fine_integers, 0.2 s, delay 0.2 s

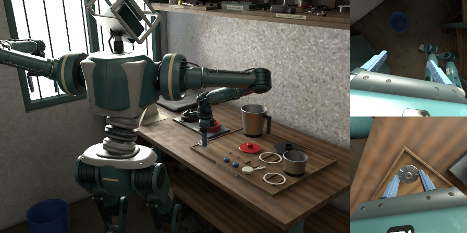R 258 -294 47, 0 0 -100, 99 16 0, 52. L 195 475 285, -1 0 -100, 17 -99 0, 110. Base. Camera -1211 -536 779, 90 23 -38, 24 -97 -3
25792,-29351,4721,-20415,-23875,24,5249,19539,47544,28496,-31259,-2688,101,11000,0,0,0

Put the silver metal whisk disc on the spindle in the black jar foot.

32903,-26514,8086,-21959,-22477,117,4252,19549,47554,28488,-31260,-2687,104,11000,-3,-18,-1
